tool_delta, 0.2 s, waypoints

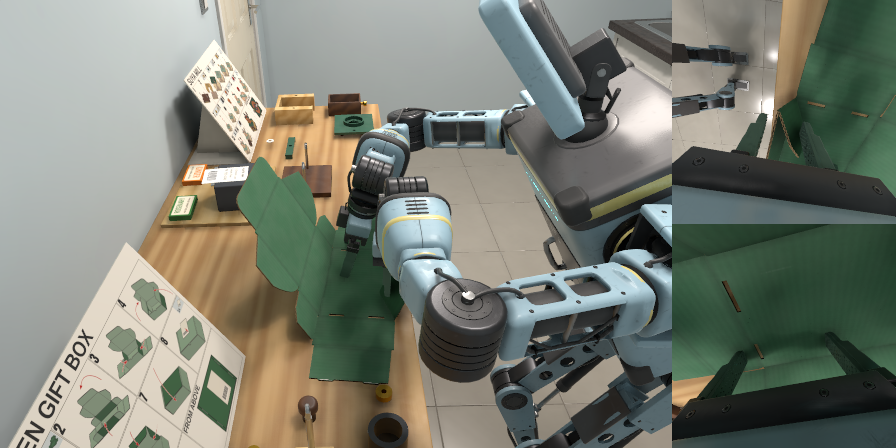R -2 712 941, -27 96 3, -10 0 -100, 109. L 101 673 774, 0 100 1, -99 0 12, 46. Base. Camera 729, -2 56 83, 100 4 0

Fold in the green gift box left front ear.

R506500519498502499501 L481510512500501500460 B500500501
